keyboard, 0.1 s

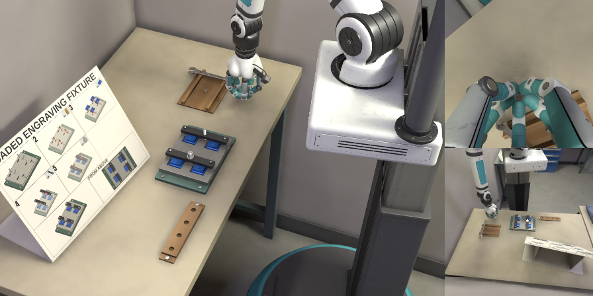R 76 1321 1589, 0 100 0, -95 0 31, 10, tips 0 -13 145, 13 -4 145, 8 11 145, -7 10 145, -11 -4 145. Base. Camera 1364, 1 70 72, 100 -1 0

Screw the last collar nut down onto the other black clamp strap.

> a9 r6 s14 q11 x10
